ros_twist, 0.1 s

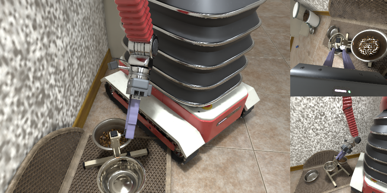R 204 -423 283, 40 -54 -74, -71 33 -62, 31. Camera 587 -665 819, -59 47 -65, 63 78 -1

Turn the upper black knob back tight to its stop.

twist: {linear: {x: 0.000, y: 0.000, z: 0.000}, angular: {x: 0.00, y: 0.00, z: 0.00}}
gripper: {position: 0.044}
